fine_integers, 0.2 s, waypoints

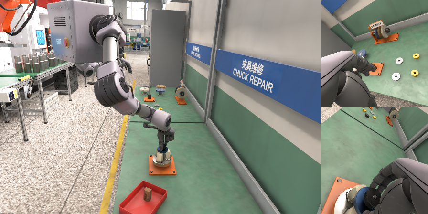R 220 -385 127, 0 -1 -100, 87 49 0, 40, tips 15 19 124, 23 74 126, 5 74 125, -11 40 66, -27 38 59. L 592 425 350, 0 0 -100, -100 0 0, 96, tips 15 12 123, 26 -105 124, 5 -106 125, -16 -106 122, -40 -102 103. Base. Camera -493 -1020 685, 69 64 -34, 69 -72 4
22035,-38516,12650,15892,27045,-110,3986,1469,1919,12440,2295,7441,12566,500,7368,12514,-1131,4013,6578,-2706,3766,5900,59203,42474,35043,-22223,22202,14,9600,1502,1198,12309,2592,-10543,12444,500,-10619,12530,-1612,-10634,12168,-3972,-10202,10318,0,0,0

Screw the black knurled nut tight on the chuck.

22200,-38529,12715,10144,29747,8,3995,1460,1921,12441,2256,7483,12563,500,7373,12510,-1145,3999,6550,-2742,3788,5854,59216,42504,35066,-22219,22196,5,9600,1501,1197,12309,2592,-10542,12444,500,-10619,12530,-1612,-10634,12168,-3972,-10202,10318,-1,4,-5
